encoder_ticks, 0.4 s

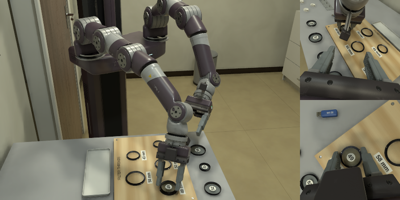R joints 2 91 -6 34 -34 48 79, 690 -306 816, 25 -43 -87, -87 -50 0, 50. L joints -15 58 28 59 102 47 40, 593 -121 891, 31 -82 -48, -94 -35 0, 68. Torso joints 718. Camera 1189 -802 1491, -67 57 -48, 65 76 0
2071,3085,1985,2438,1657,2597,2942,50,1874,2709,2366,2720,3204,2578,2499,68,718

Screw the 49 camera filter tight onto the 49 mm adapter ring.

2070,3088,1983,2433,1652,2601,2951,61,1874,2708,2366,2720,3204,2579,2499,68,718
